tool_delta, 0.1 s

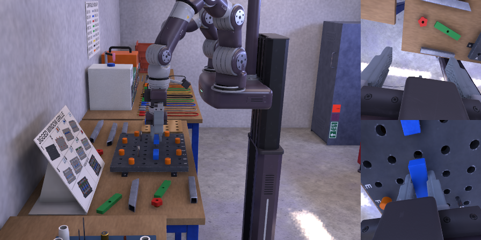R -99 611 1713, 0 100 1, -100 0 -5, 23. L -63 391 1235, 0 100 0, -4 0 100, 94. Base. Camera 692, 0 29 96, 100 -2 0

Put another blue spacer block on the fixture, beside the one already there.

R507501504500501500477 L500501500500500500500 B500500500
